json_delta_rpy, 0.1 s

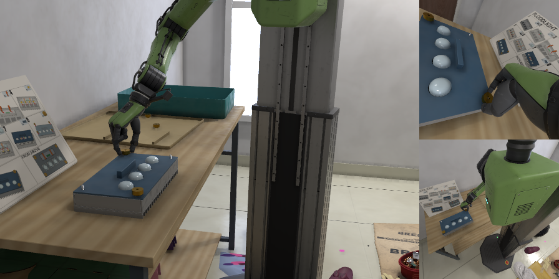R 283 -386 67, 1 -1 -100, 93 -38 1, 14, tips 15 28 124, 15 69 125, 7 45 64, -10 43 57. Base. Camera 1269 363 461, -86 -42 -28, -44 90 2

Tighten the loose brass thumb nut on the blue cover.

{"arm": {"grip": 0.16, "thumb": {"thumb_x": -6.1, "thumb_y": 2.4, "thumb_z": 0.0}, "index": {"index_x": 5.2, "index_y": -2.4, "index_z": 0.0}, "ring": {"ring_x": 0.0, "ring_y": -0.3, "ring_z": 1.0}}}
